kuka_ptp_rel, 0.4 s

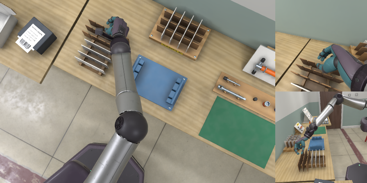R joints -20 74 37 62 -39 8 45, 580 535 103, -22 53 -82, 92 39 0, 13, tips 15 32 124, 23 60 125, 6 61 125, -10 40 66, -21 39 60. Torso joints 745. Camera 383 78 1389, 8 12 -99, 77 -64 -1

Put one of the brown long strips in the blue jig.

PTP_REL {A1 -0.32, A2 1.85, A3 -0.29, A4 -1.05, A5 -0.14, A6 -0.85, A7 -0.52}
GRIP(13.3)
